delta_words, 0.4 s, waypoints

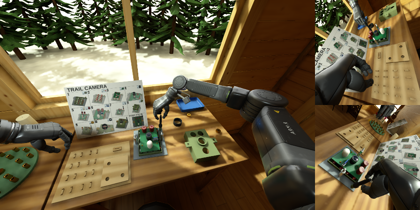R 22 453 424, 0 100 0, -96 0 -27, 9, tips 15 29 124, 16 64 126, 6 43 74, -10 40 66, -21 39 60. L -362 394 210, -1 100 0, -73 0 -68, 13, tips 15 -33 125, 24 -61 126, 7 -61 126, -10 -41 66, -22 -39 59. Base. Camera 567, 1 65 76, 100 -1 0

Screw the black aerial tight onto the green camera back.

R left 2 down 1 ccw 53t500501500i500500500m500500500r500500500l500501500 L left 1 down 1 tipaway 0 close 1t500500500m500500500r500500499l500500500 B500500500
